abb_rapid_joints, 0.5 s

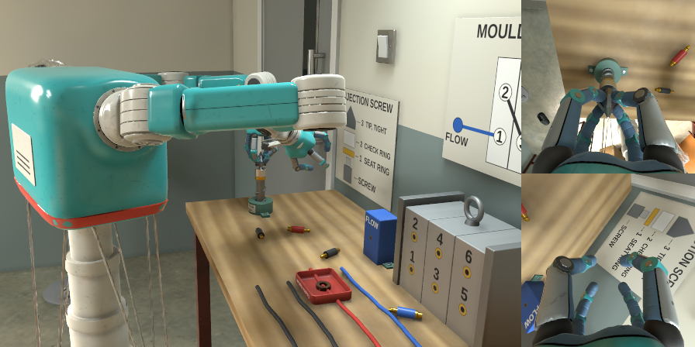R joints 81 68 -83 128 30 -65 112, 528 -206 201, 81 13 -58, 59 -29 76, 48, tips 0 -31 123, 30 0 123, 0 31 123, -31 0 123. L joints 87 18 -65 69 -97 95 6, 500 6 156, 0 -1 -100, 49 -87 1, 14, tips 0 13 120, 14 0 120, 0 -14 120, -14 0 120. Torso joints 452. Base. Camera -332 -1177 520, 55 79 -27, 82 -57 0
T_ROB_R: MoveAbsJ [80.8,67.6,-83.3,128.1,30.4,-64.6,111.6], vmax, fine, tool0;
T_ROB_R: g_MoveTo 48.3;
T_ROB_R: Set_thumb [0.0,-30.6,123.1];
T_ROB_R: Set_index [30.4,0.0,123.0];
T_ROB_R: Set_middle [0.0,31.1,122.7];
T_ROB_R: Set_ring [-30.8,0.0,123.1];
T_ROB_L: MoveAbsJ [86.5,18.2,-65.4,69.0,-96.5,94.9,5.6], vmax, fine, tool0;
T_ROB_L: g_MoveTo 14.1;
T_ROB_L: Set_thumb [0.0,13.3,119.9];
T_ROB_L: Set_index [13.6,0.0,119.9];
T_ROB_L: Set_middle [0.0,-14.1,120.2];
T_ROB_L: Set_ring [-13.9,0.0,120.0];
Set_torso [451.7];
Set_base [0.0,0.0,0.0];

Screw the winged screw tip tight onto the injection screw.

T_ROB_R: MoveAbsJ [80.9,67.6,-83.3,128.2,30.6,-64.6,111.5], vmax, fine, tool0;
T_ROB_R: g_MoveTo 48.5;
T_ROB_R: Set_thumb [0.0,-31.1,123.1];
T_ROB_R: Set_index [30.5,0.0,122.9];
T_ROB_R: Set_middle [0.0,31.2,122.6];
T_ROB_R: Set_ring [-30.3,0.0,123.1];
T_ROB_L: MoveAbsJ [87.5,18.7,-67.1,69.2,-95.0,93.8,-56.1], vmax, fine, tool0;
T_ROB_L: g_MoveTo 0.4;
T_ROB_L: Set_thumb [0.0,-7.2,105.4];
T_ROB_L: Set_index [-14.2,6.0,99.1];
T_ROB_L: Set_middle [2.0,11.6,101.5];
T_ROB_L: Set_ring [13.1,6.0,101.0];
Set_torso [450.7];
